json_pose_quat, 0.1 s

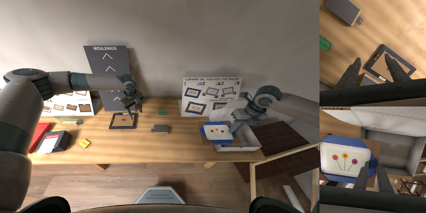R 449 -415 158, 0 0 -100, 0 -100 0, 21. L 601 161 113, 0 0 -100, -71 70 0, 70. Base. Head 0 48. Camera 135 -2 713, 67 0 -75, 0 -100 0
{"right": {"position": [0.449, -0.415, 0.158], "rotation": [0.001, -1.000, -0.001, 0.002], "gripper": 0.021}, "left": {"position": [0.601, 0.161, 0.113], "rotation": [0.001, -0.386, 0.922, 0.001], "gripper": 0.070}, "base": [0.000, 0.000, 0.000], "head": [0.001, 0.839]}

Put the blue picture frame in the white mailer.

{"right": {"position": [0.451, -0.486, 0.154], "rotation": [0.000, -1.000, 0.001, 0.000], "gripper": 0.010}}
